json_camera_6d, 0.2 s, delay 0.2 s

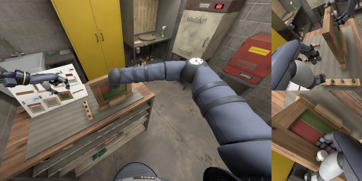R -156 -87 624, -46 -52 72, 9 78 62, 75, tips 15 4 124, 21 93 125, 4 94 126, -13 92 122, -27 94 108. L -407 -3 512, 23 65 73, -54 71 -45, 30, tips 15 -24 125, 24 -70 125, 6 -69 125, -10 -40 66, -21 -39 60. Base. Head -5 46. Camera 671, 0 -70 -72
{"right": {"position": [-0.156, -0.087, 0.624], "rotation": [0.884, -0.346, 0.314, 0.086, 0.780, 0.619], "gripper": 0.075, "thumb": [0.015, 0.004, 0.124], "index": [0.021, 0.093, 0.125], "middle": [0.004, 0.094, 0.126], "ring": [-0.013, 0.092, 0.122], "little": [-0.027, 0.094, 0.108]}, "left": {"position": [-0.407, -0.003, 0.512], "rotation": [0.808, 0.287, -0.514, -0.540, 0.708, -0.455], "gripper": 0.030, "thumb": [0.015, -0.024, 0.125], "index": [0.024, -0.070, 0.125], "middle": [0.006, -0.069, 0.125], "ring": [-0.010, -0.040, 0.066], "little": [-0.021, -0.039, 0.060]}, "base": [0.000, 0.000, 0.000], "head": [-0.086, 0.802]}

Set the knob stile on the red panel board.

{"right": {"position": [-0.156, -0.088, 0.625], "rotation": [0.884, -0.346, 0.314, 0.086, 0.781, 0.619], "gripper": 0.068, "thumb": [0.015, 0.005, 0.125], "index": [0.021, 0.089, 0.125], "middle": [0.004, 0.088, 0.125], "ring": [-0.013, 0.089, 0.122], "little": [-0.027, 0.092, 0.108]}, "left": {"position": [-0.407, -0.003, 0.513], "rotation": [0.808, 0.286, -0.514, -0.540, 0.708, -0.455], "gripper": 0.030, "thumb": [0.015, -0.023, 0.124], "index": [0.024, -0.070, 0.125], "middle": [0.006, -0.069, 0.125], "ring": [-0.010, -0.040, 0.066], "little": [-0.021, -0.039, 0.060]}, "base": [0.000, 0.000, -0.001], "head": [-0.085, 0.803]}
